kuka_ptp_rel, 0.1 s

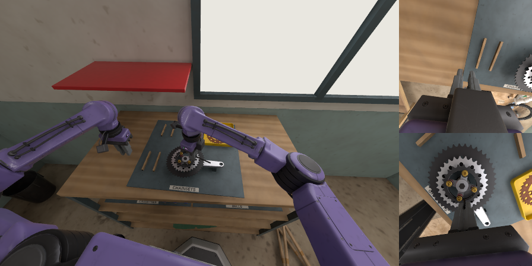R joints 82 -3 103 78 -56 -127 -132, 446 117 115, 0 0 -100, 97 -24 0, 4. L joints 95 92 91 120 -47 -118 75, 398 406 123, 0 0 -100, 13 -99 0, 16. Torso joints 729. Base. Head 13 46. Camera 129 18 596, 68 15 -72, 22 -98 0

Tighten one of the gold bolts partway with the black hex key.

R: PTP_REL {A1 -0.12, A2 -0.12, A3 -0.01, A4 0.41, A5 0.02, A6 -0.09, A7 -0.87}
R: GRIP(0.0)
